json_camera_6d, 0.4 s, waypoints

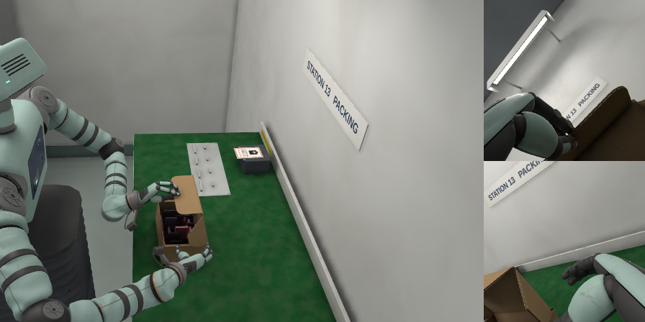R -143 253 1231, -16 -30 94, 99 0 17, 69, tips 13 -2 104, 18 80 106, 4 80 105. L -209 106 1343, 91 14 38, -33 79 51, 0, tips 13 -33 104, 19 -43 106, 4 -44 104. Base. Camera 1123, 11 -80 -59
{"right": {"position": [-0.143, 0.253, 1.231], "rotation": [0.047, -0.955, -0.293, 0.986, -0.003, 0.168], "gripper": 0.069, "thumb": [0.013, -0.002, 0.104], "index": [0.018, 0.080, 0.106], "middle": [0.004, 0.080, 0.105]}, "left": {"position": [-0.209, 0.106, 1.343], "rotation": [0.233, 0.597, -0.768, -0.334, 0.790, 0.513], "gripper": 0.000, "thumb": [0.013, -0.033, 0.104], "index": [0.019, -0.043, 0.106], "middle": [0.004, -0.044, 0.104]}, "base": [0.000, 0.000, 0.000]}

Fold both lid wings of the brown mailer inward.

{"right": {"position": [-0.143, 0.255, 1.231], "rotation": [0.047, -0.955, -0.293, 0.986, -0.003, 0.169], "gripper": 0.069, "thumb": [0.013, -0.002, 0.105], "index": [0.018, 0.080, 0.106], "middle": [0.004, 0.081, 0.105]}, "left": {"position": [-0.203, 0.118, 1.354], "rotation": [0.233, 0.597, -0.767, -0.306, 0.794, 0.525], "gripper": 0.000, "thumb": [0.016, -0.058, 0.092], "index": [0.016, -0.026, 0.097], "middle": [0.004, -0.035, 0.100]}, "base": [0.000, 0.000, 0.000]}
